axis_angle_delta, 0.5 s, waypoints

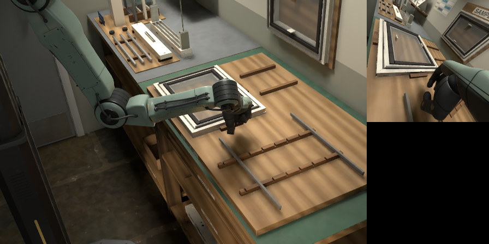R 574 -122 84, 3 5 -100, 69 72 6, 5, tips 22 39 129, 24 73 130, 8 53 89, -13 48 79. Base. Camera 39 -1225 979, 25 78 -57, 92 -37 -10

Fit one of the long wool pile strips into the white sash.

position: -2.3 -9.5 -0.2; rotation: -0.03 0.02 -1.00 32.8; gripper: 0.5; thumb: 0.0 0.1 -0.1; index: 0.0 0.1 0.0; middle: 0.0 0.0 0.0; ring: 0.0 0.0 0.0
base: 0.0 0.0 0.0
